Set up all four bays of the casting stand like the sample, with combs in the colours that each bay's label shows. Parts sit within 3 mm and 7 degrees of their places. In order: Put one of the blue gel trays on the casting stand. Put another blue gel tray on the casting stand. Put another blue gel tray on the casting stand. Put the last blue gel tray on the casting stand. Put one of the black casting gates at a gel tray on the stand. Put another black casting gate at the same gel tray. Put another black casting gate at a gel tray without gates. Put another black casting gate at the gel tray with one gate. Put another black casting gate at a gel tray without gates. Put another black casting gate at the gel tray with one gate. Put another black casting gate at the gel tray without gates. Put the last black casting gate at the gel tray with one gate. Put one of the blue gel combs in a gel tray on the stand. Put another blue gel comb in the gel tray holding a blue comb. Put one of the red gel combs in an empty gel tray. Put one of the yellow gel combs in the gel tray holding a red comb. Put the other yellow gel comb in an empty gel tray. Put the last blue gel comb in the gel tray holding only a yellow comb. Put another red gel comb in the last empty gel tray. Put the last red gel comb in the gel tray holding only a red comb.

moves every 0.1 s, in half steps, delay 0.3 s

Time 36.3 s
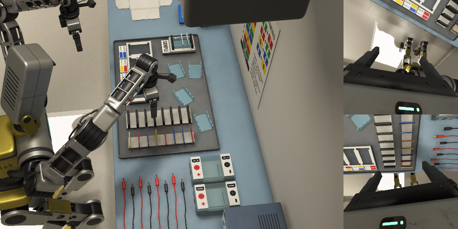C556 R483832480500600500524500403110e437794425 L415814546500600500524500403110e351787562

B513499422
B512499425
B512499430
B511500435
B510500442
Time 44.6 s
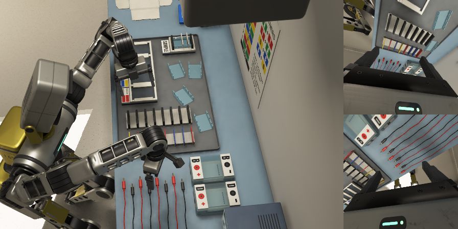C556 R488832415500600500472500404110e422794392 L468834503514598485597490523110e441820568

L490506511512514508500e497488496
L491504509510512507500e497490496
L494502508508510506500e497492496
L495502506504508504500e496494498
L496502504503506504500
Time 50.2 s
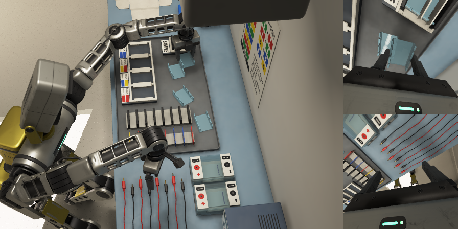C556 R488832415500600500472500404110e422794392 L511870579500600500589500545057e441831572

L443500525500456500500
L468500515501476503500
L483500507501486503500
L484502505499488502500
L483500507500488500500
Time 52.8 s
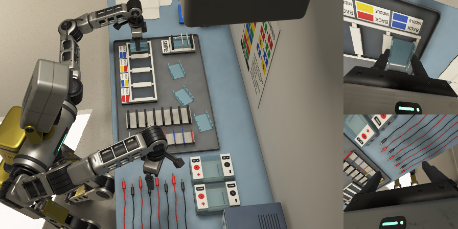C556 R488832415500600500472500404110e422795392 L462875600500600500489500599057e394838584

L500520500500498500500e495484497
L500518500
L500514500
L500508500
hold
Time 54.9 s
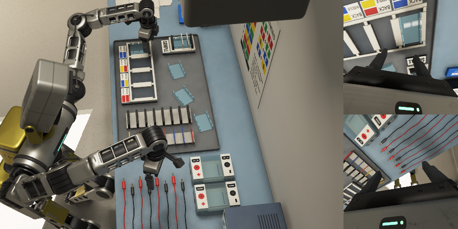C556 R488832415500600500472500404110e422795392 L480867588500600500543500590076e410828582

L547504470499538497500e548522493
L544508471500538500500e544508488
L542514474500538500500e533476483
L543516472500538500500e530456477
L544518471501538498500e534452472
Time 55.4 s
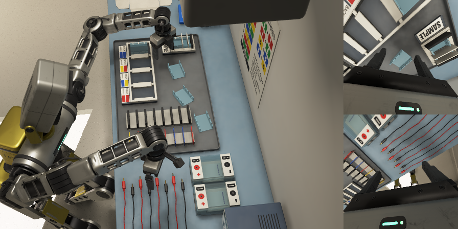C556 R488832415500600500472500404110e422795392 L494869579499600500576500565076e424831580

L543532472499538497500e535470475
L537542476498536499500e531492482
L522540487500522500500
L510528494500508500500
L503512499
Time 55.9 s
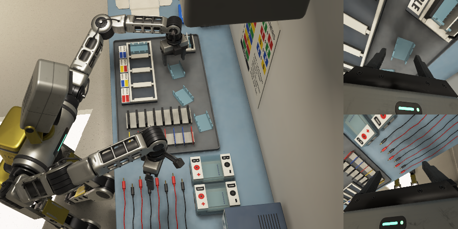C556 R488832415500600500472500404110e422795392 L505876572500600500594500534076e433822574

L500504500
hold
hold
L498510499
L497522501500502500500
L499526502
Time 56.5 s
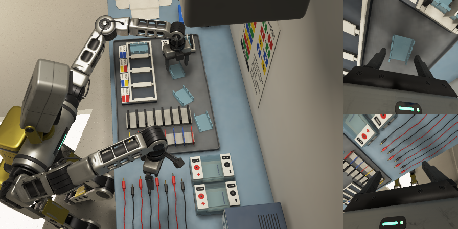C556 R488832415500600500472500404110e422795392 L506880571500600500595500531076e434823573

L500522500
L500514500
L500506500500500500478
hold
L500500500
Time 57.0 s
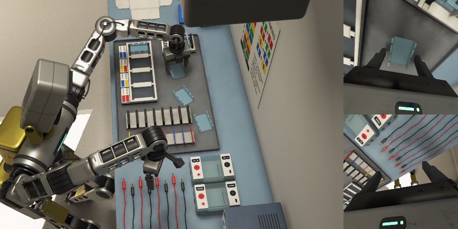C556 R488832415500600500472500404110e422795392 L506885571500600500595500530076e434825574

hold
L500498500
L500486500500498500496
L496472500500494500500
L480460504501476498500
L464454509500456500500
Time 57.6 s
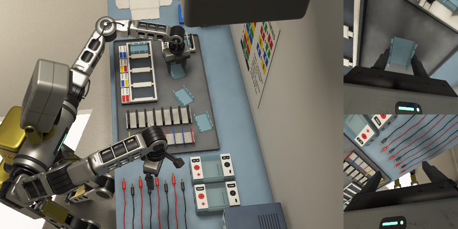C556 R488832415500600500472500404110e422795392 L506885571499600500595501530058e434825574

L453462510500446500500e456506520
L445476511500442500500e451494518
L441486511500440500500e442482513
L436490512500436500500e436466506
L433496513499434502500e435462501
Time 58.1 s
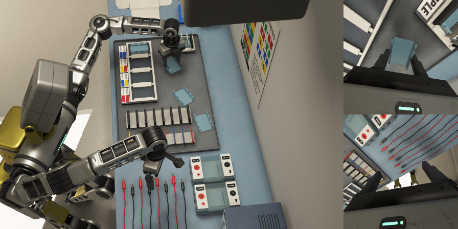C556 R488832415500600500472500404110e422795392 L498875572500600500580500560058e424825578

L432498515499434502500e436470499
L435502514499436502500
L435502514500436500500
L437502513500440500500
L443504511500450500500
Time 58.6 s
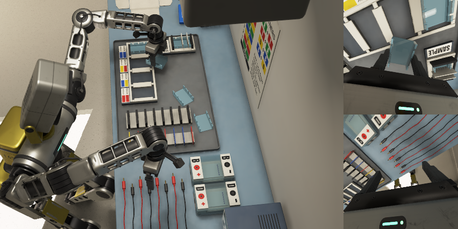C556 R488832415500600500472500404110e422795392 L480874576500600500533500595058e406816578

L458508508499468502500
L473508504499486502500
L487506503502496501500
hold
hold
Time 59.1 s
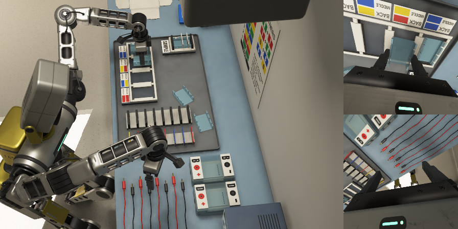C556 R488832415500600500472500404110e422795392 L466875578500600500490501599058e394810575

L500508500
L500518500
L500522500
L500522500500502500500
L500518500
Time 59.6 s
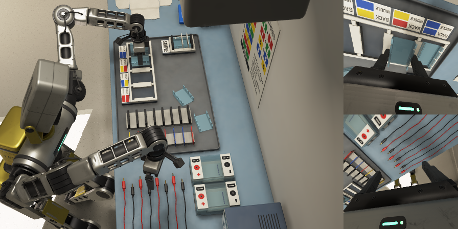C556 R488832415500600500472500404110e422795392 L465877579500600500489500599058e394810575

L500512500
hold
hold
L500502500500500500511
hold
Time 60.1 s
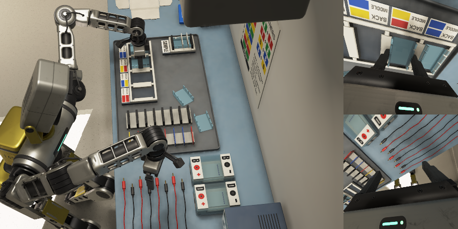C556 R488832415500600500472500404110e422795392 L465882579500600500490500599058e395811576

L500502500
hold
L500496500
L500484500
L503470499500502500500
L515448488500510500500
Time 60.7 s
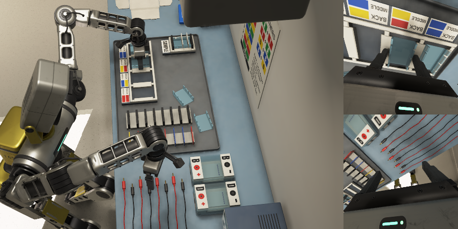C556 R488832415500600500472500404110e422795392 L465882579500600500490500599069e395811576

L530432471500522500507
L552440450500536500500
L568460436500546500500
L579480428499550502500
L582490427500550500500
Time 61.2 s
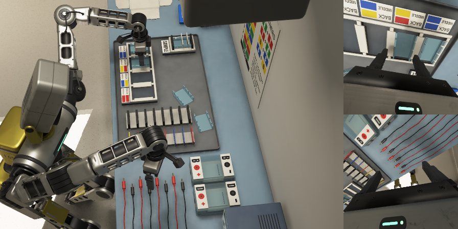C556 R488832415500600500472500404110e422795392 L470869574500600501501499600076e399810575

L579496428498548499500
L575498430498546499500
L576506429498546499500
L580512426499548497500
L577524427499550497500
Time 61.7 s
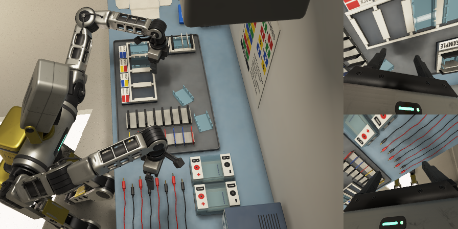C556 R488832415500600500472500404110e422795392 L490865556499600500545500589076e424814574

L573538431499548497500
L555548449499538497500
L536552469501528498500
L517544484499516497500
L508530493498506499500
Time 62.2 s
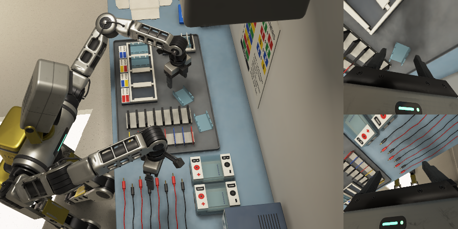C556 R488832415500600500472500404110e422795392 L510872537499600500578500562076e443810560

L503514499
hold
L500500500
hold
hold
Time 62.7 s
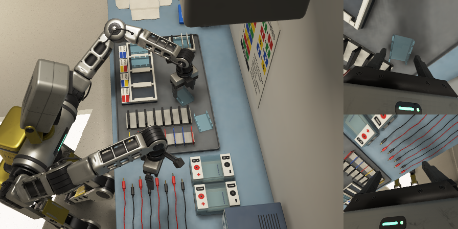C556 R488832415500600500472500404110e422795392 L513880534500600500584500554076e447812558

L498510499
L498520499
L497524501
L500522500
L500516500
L500508500500500500479
hold
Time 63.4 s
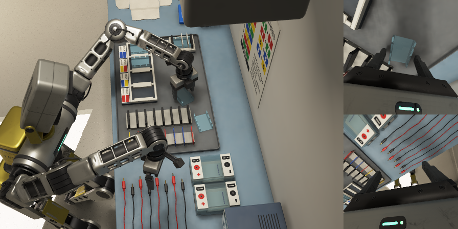C556 R488832415500600500472500404110e422795392 L513884534500600500584500554076e447813559

hold
hold
hold
L500488500500500500496
L496472503500498500500
L476458512501480498500
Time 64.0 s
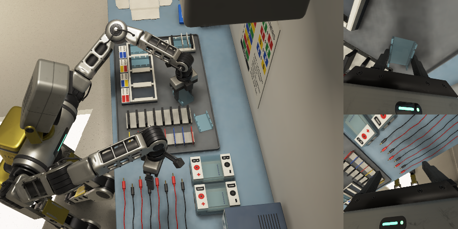C556 R488832415500600500472500404110e422795392 L513885534500600500584500554058e447813559

L448450528500460500500
L426458541500444500500
L414474546502436501500
L410490546501434503500e416514552
L412498545501436503500e411494534
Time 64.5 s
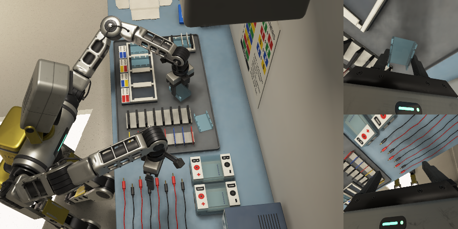C556 R488832415500600500472500404110e422795392 L506876538501600499572500570058e436811566

L412502545501436503500e408478519
L409502548499434502500e402480511
L415504545500440500500e406482504
L427506537502452501500
L449506526501470503500
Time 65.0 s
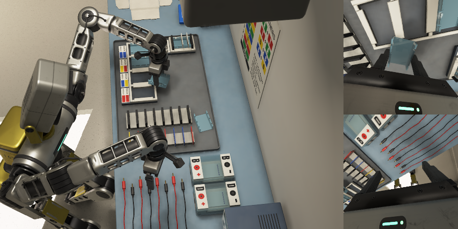C556 R488832415500600500472500404110e422795391 L482874550500600500520500598058e412810575

L470508516499486502500
L484506510
L494502504
hold
hold
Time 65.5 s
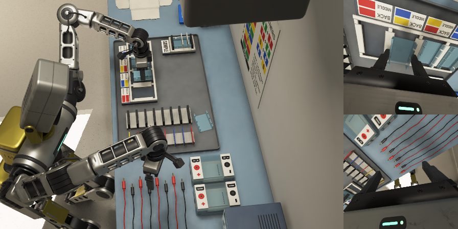C556 R488832415500600500472500404110e422795391 L468876558500600500489500599058e398807574

L500502500
L500508500
L500516500
L500522500
L500522500
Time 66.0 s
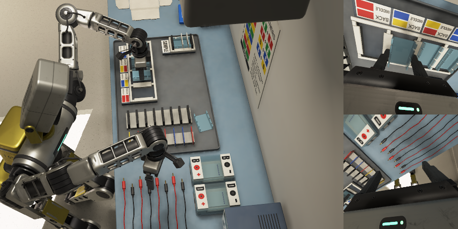C556 R488832415500600500472500404110e422795391 L467877558500600500489500599058e398807574

L500518500
L500512500
L500506500
L500502500
hold
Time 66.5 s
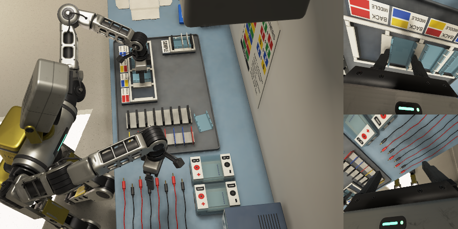C556 R488832415500600500472500404110e422795391 L467882558500600500489500599058e400808574

hold
L500502500500500500511
hold
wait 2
L500492500
L500478500
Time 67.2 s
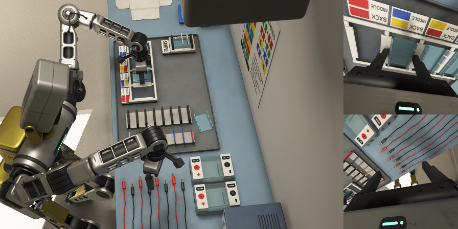C556 R488832415500600500472500404110e422795391 L467882558500600500489500599069e400808574

L507458495500504500500
L520440483502512501500
L540440464502524501500
L564458445500536500500
L576480433500546500507
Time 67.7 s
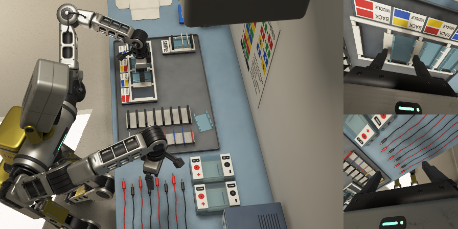C556 R488832415500600500472500404110e422795392 L469874556500600500493500600069e400807574

L580494430500548500500e598506482
L580498430498548499500e594490464
L582500430498550499500
L583500428498550499500
L584500426499550497500
